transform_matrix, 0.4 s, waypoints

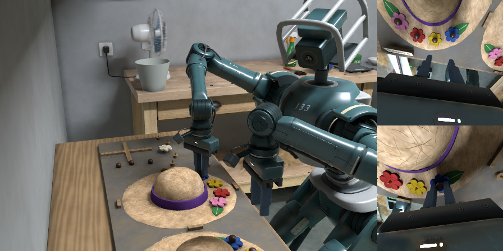R 388 -75 41, 0 0 -100, 50 -87 0, 18. L 373 321 139, 0 -1 -100, -3 -100 1, 40. Base. Camera 756 1083 639, -26 -90 -34, -96 28 -2
right matrix: 0.866 0.500 0.003 0.388 0.500 -0.866 0.002 -0.075 0.004 0.000 -1.000 0.041; gripper: 0.018
left matrix: 1.000 -0.030 0.004 0.373 -0.030 -1.000 -0.009 0.321 0.005 0.009 -1.000 0.139; gripper: 0.040
base: 0.000 0.000 0.000

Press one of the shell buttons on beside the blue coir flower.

right matrix: 0.866 0.500 0.002 0.388 0.500 -0.866 0.002 -0.075 0.003 -0.001 -1.000 0.041; gripper: 0.031
left matrix: 1.000 -0.030 0.005 0.374 -0.030 -1.000 -0.009 0.321 0.005 0.009 -1.000 0.140
